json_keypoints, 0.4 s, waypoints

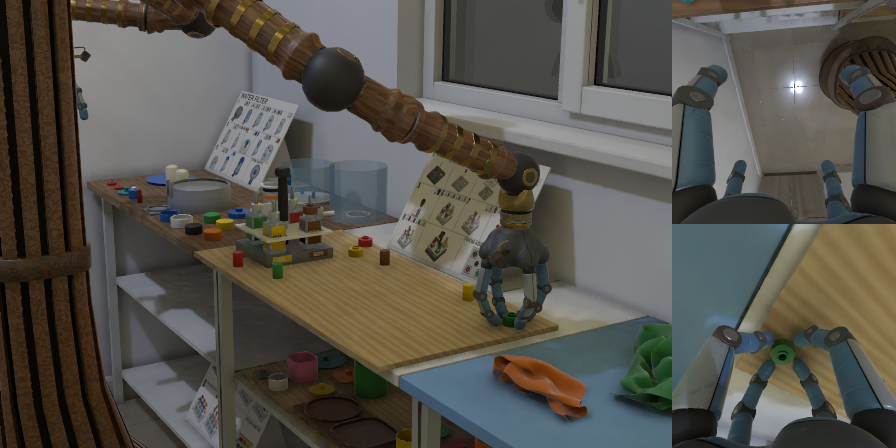R 667 -617 31, 0 0 -100, 18 98 0, 47, tips 0 -33 179, 33 0 179, 0 33 179, -33 0 179. L 111 653 310, 0 1 -100, 66 -75 0, 195, tips 0 110 179, 110 0 179, 0 -110 179, -110 0 179. Base. Camera -548 -2062 698, 48 84 -25, 87 -49 0
{"right": {"points": [667.0, -617.3, 150.8, 661.0, -649.6, 30.7, 673.1, -584.1, 30.9], "thumb": [0.0, -33.0, 178.9], "index": [33.0, -0.3, 179.0], "middle": [-0.1, 33.2, 179.0], "ring": [-33.4, 0.3, 178.6]}, "left": {"points": [110.7, 652.8, 430.3, 181.5, 572.4, 309.8, 39.6, 734.5, 310.8], "thumb": [0.0, 109.7, 178.9], "index": [109.7, 0.0, 178.9], "middle": [0.0, -109.8, 178.8], "ring": [-109.8, 0.0, 178.8]}, "base": [0.0, 0.0, 0.000]}

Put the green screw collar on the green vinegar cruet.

{"right": {"points": [667.1, -617.1, 150.7, 661.9, -645.4, 30.6, 672.5, -588.0, 30.8], "thumb": [0.0, -28.0, 178.9], "index": [28.0, -0.3, 179.0], "middle": [-0.1, 28.2, 179.0], "ring": [-29.4, 0.3, 178.6]}, "left": {"points": [110.9, 652.9, 430.3, 181.7, 572.3, 309.9, 39.8, 734.3, 310.7]}}
